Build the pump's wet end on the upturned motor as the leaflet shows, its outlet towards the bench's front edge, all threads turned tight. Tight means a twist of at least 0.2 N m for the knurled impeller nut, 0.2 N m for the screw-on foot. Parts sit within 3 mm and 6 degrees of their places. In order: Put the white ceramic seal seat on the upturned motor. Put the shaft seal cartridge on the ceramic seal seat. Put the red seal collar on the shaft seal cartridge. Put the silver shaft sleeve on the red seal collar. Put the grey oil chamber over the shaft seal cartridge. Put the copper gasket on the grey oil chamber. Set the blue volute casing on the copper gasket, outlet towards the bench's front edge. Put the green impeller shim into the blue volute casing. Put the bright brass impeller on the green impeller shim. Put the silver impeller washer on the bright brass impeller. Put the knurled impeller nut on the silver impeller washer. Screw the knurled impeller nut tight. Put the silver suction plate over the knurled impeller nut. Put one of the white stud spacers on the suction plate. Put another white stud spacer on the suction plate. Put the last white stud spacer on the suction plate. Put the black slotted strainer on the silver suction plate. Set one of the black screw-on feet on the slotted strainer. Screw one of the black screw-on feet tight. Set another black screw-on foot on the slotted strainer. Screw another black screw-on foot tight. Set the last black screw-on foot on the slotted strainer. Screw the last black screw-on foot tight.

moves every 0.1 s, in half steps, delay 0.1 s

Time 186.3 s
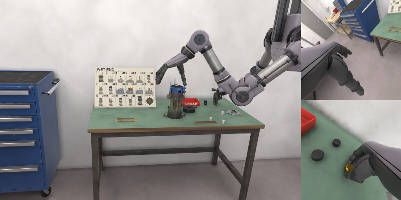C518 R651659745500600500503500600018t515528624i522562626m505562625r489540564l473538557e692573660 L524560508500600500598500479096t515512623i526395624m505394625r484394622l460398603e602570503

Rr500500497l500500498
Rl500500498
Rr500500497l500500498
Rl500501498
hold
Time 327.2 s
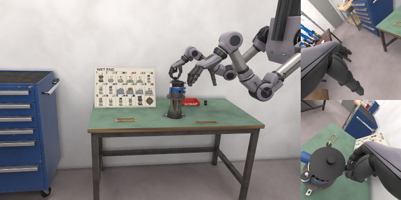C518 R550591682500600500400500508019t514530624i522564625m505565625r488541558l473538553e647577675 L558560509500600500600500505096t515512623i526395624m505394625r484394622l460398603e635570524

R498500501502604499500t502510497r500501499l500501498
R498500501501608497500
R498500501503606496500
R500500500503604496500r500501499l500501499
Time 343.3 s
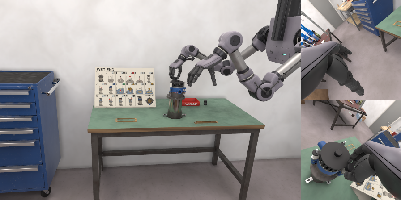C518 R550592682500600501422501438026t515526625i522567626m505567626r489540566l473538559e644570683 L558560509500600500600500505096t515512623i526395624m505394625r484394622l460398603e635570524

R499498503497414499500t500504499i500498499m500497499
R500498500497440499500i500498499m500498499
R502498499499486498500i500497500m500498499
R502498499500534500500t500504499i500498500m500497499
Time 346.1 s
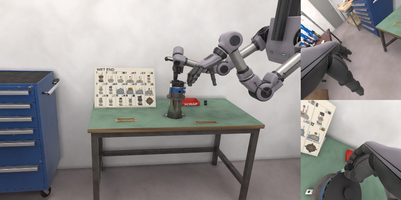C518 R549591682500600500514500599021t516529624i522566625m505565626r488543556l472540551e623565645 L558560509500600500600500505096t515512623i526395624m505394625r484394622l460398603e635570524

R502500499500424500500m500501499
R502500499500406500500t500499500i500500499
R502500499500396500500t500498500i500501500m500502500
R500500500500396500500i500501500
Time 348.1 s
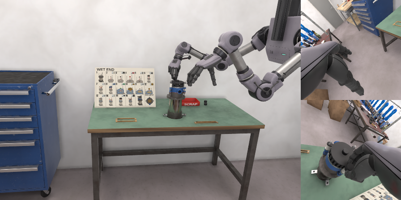C518 R550592683500600500442500419020t515530624i522565625m505565625r489540563l473538557e637564684 L558560509500600500600500505096t515512623i526395624m505394625r484394622l460398603e635570524

R501500497500604500500t501508499i500497500m500495499r500500497l500500498
R499500498500604500500t502509498i500496499m500494498l500500498
R498500496500606500500t502510498r500500497l500500498
R499500498501606502500t502511497i500496499l500500498
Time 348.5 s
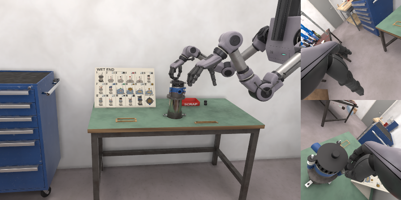C518 R550592682500600500405500470020t515530624i522565625m505565625r489540561l473538555e646572682 L558560509500600500600500505096t515512623i526395624m505394625r484394622l460398603e635570524

R499500498501606502500m500494498r500501497l500501498
R499500498502608499500l500501498
R497500499502608499500r500501498l500501498
R497500499502606499500
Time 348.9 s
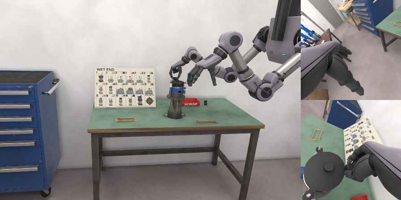C518 R550592682500600499410500543019t515531624i522565625m505565625r488541557l473539553e645579665 L558560509500600500600500505096t515512623i526395624m505394625r484394622l460398603e635570524

R498500501502606499500
R498500501501606497500r500501499l500501499
R498500501503608496500
R500500500503604496500
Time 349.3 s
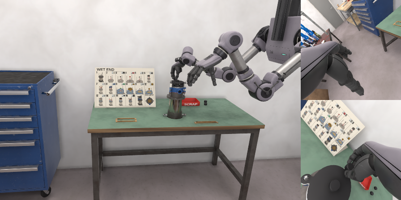C518 R549592682499600499463501593019t515531624i522565625m505565625r488542556l472539551e635576650 L558560509500600500600500505096t515512623i526395624m505394625r484394622l460398603e635570525

R500500500504586498500
R500500500502568499500
R502498499502538499500
hold
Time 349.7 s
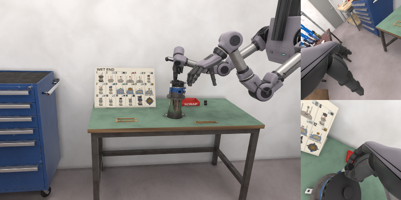C518 R549592682500600500519500598019t515531624i522565625m505565625r488542556l472540551e623565645 L558560509500600500600500505096t515512623i526395624m505394625r484394622l460398603e635570525

R502500499499502498500t501507498i500498499m500495498r500501500l500501500
Rt500508498i500497499
Rt500509498i500496499m500494498
Rt500507498i500497499m500495498
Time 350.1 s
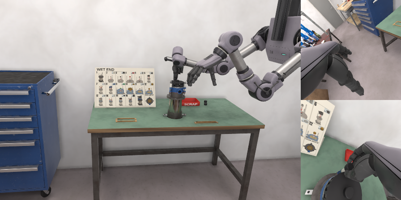C518 R549592682501600500521500598019t516531624i522565625m505565625r488543556l472541551e622563645 L558560509500600500600500505096t515512623i526395624m505394625r484394622l460398603e635570524

R500500500500498500500t500502500i500499500m500498500
R500500500500492500500t500499500i500501500m500501500
R502500499500474500500
R502500499500452500500t500499500i500501500m500501500
R502500499500426500500i500501500m500501500
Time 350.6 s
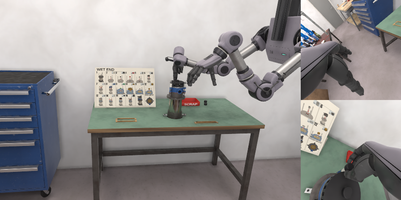C518 R549592682501600500509500600022t516529625i522567625m505566626r488543556l472541551e623565645 L558560509500600500600500505096t515512623i526395624m505394625r484394622l460398603e635570524

R500500500498406501500t500498500i500502500m500503500
R502500499498396501500i500502500
R503500501500398500500i500501500
R503500501501396502500t500498500r500498504l500498503
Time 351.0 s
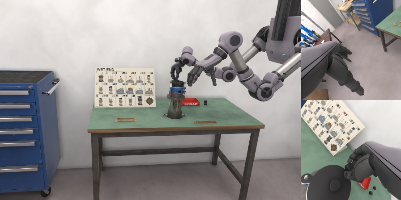C518 R549592682501600500447500585026t516527625i522569625m505569626r488543556l472541551e635575649 L558560509500600500600500505096t515512623i526395624m505394625r484394622l460398603e635570524

R501500502499394503500t499498500i500499500r500499505l501497505
R501498502498394501500r500499505l501498506
R501498502498396501500m500499500r500499505l500499505
R501498502498398501500r500499505
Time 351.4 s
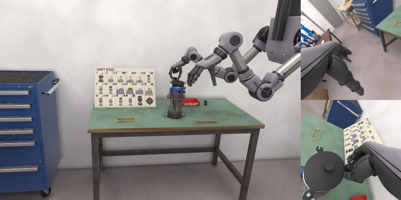C518 R550592682500600501403500525028t515526625i522568625m505569626r488542561l473538556e645579664 L558560509500600500600500505096t515512623i526395624m505394625r484394622l460398603e635570524

R503500501497396499500r500499504l500500502
R501500502497394499500
R499498503497396499500t500503500i500499500m500498500l500500501
R499498503497396499500t500505500i500496500m500495500
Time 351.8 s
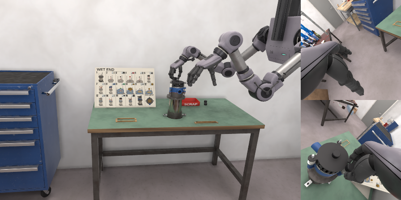C518 R550592682500600502412501453028t515525625i522568625m505568626r489540566l473538559e646573681 L558560509500600500600500505096t515512623i526395624m505394625r484394622l460398603e635570524

R499498503497400499500t500505500
R499498503497414499500t500502499i500500501m500499499
R500498500497440499500t500505498i500499499m500498498l500500499
R500498500499486498500t500510497i500497499m500496498r500500497l500500497
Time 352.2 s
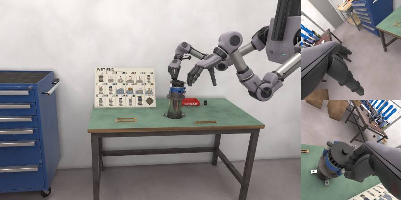C518 R550592682499600501458500409022t516528625i522566626m505565625r489540566l473538559e634561683 L558560509500600500600500505096t515512623i526395624m505394625r484394622l460398603e635570524

R500498500499532498500t500512497i500496498m500495498
R500500500500572500500t500509498i500498500m500496499r500500497
R499500498500594500500t500507499i500499500r500500497l500500498
R499500498500604500500i500498500l500500498
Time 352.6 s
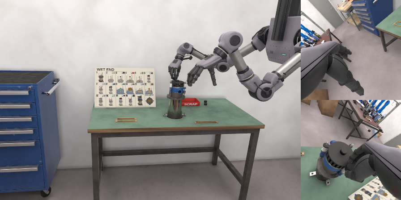C518 R550592682500600500428501431020t515530624i522565625m505565625r489541562l473538556e640567685 L558560509500600500600500505096t515512623i526395624m505394625r484394622l460398603e635570524

R499500498500604500500t501508498i500497499r500500497l500500498
R499500498501604502500t501509497m500495498r500501497l500501498
R499500498501606502500t501510497i500497499m500494498l500501498
R497500499500606500500r500501497l500501498
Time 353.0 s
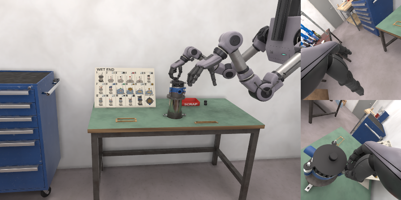C518 R550592682500600500400500497019t515531624i522565625m505565625r488541558l473539553e647577675 L558560509500600500600500505096t515512623i526395624m505394625r484394622l460398603e635570524

R497500499500608500500t501510497i500495499m500493498r500501498l500501498
R498500501502604499500r500501498
R498500501503606496500
R498500501503604496500
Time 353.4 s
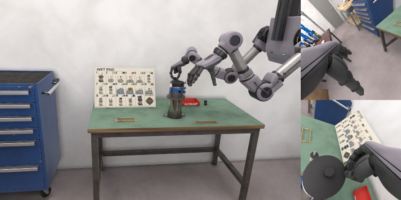C518 R549592682499600499419500559019t515530624i522564625m505565625r488542556l472539552e643580660 L558560509500600500600500505096t515512623i526395624m505394625r484394622l460398603e635570524

R500500500501606497500
R500500500502606499500
R500500500501602497500
R500500500501588497500
